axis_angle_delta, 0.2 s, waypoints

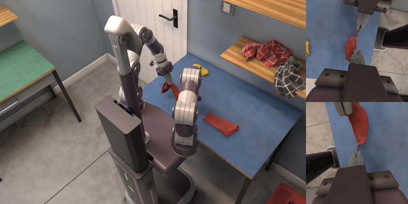R 360 84 878, -2 39 -92, 100 0 -2, 4. L 360 189 933, -1 -39 -92, -100 1 1, 2. Base. Camera -427 -601 2066, 41 51 -76, 71 -70 -9

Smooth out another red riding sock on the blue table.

right position: 0.0 -0.5 1.4; rotation: -0.65 -0.76 -0.10 0.5; gripper: 0.0
left position: 0.1 0.6 1.5; rotation: 0.83 -0.55 0.03 1.3; gripper: 0.0
base: 0.0 0.0 0.0
